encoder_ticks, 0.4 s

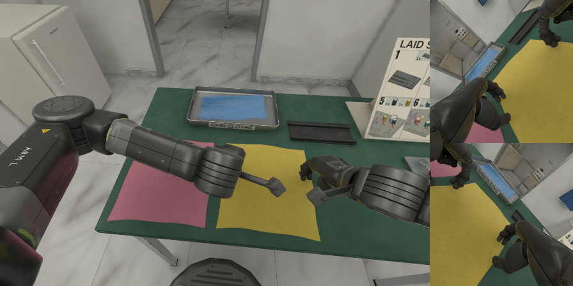R joints 46 69 -61 142 35 -73 58, 356 -221 35, 4 -4 -100, 97 23 3, 32, tips 15 23 125, 24 71 125, 6 70 125, -10 40 66, -21 39 60. L joints 80 19 -95 126 36 -95 91, 365 -9 37, 3 6 -100, -97 22 -2, 32, tips 15 -23 125, 23 -71 126, 6 -70 125, -10 -40 66, -21 -39 60. Torso joints 283. Base. Head 6 49. Camera 92 6 517, 62 7 -78, 10 -100 -1
2571,2838,1357,3669,2443,1214,2713,32,15,23,125,24,71,125,6,70,125,-10,40,66,-21,39,60,2953,2270,966,3483,2461,963,3089,32,15,-23,125,23,-71,126,6,-70,125,-10,-40,66,-21,-39,60,283,0,0,2048,2112,2602

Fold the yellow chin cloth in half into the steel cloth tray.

2560,2831,1349,3661,2424,1220,2716,32,15,23,125,24,71,125,6,70,125,-10,40,66,-21,39,60,2942,2270,955,3478,2445,970,3091,32,15,-23,125,23,-71,126,6,-70,125,-10,-40,66,-21,-39,60,283,0,0,2048,2114,2601
